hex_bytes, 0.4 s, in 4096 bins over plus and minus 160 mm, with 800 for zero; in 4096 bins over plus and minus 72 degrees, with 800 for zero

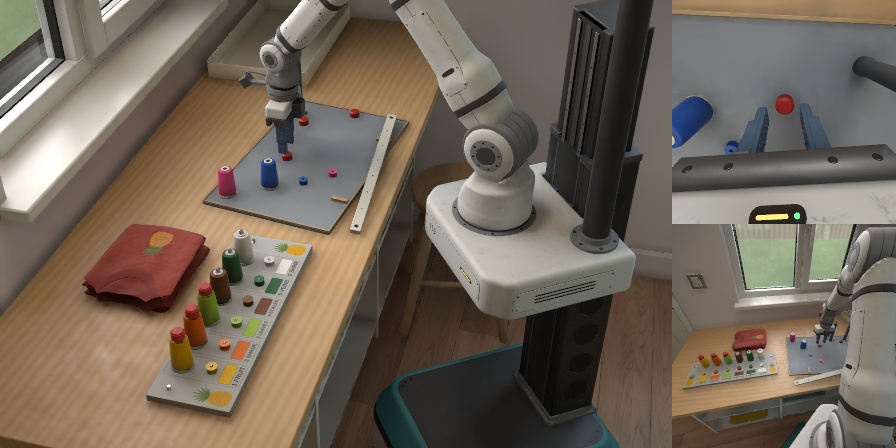R -138 1127 1820, 0 100 0, 28 0 96, 35. Base. Camera 1176, -1 60 80, 100 2 0

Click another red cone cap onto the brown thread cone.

7ED7FA9487FB7F27F1AEE800800800
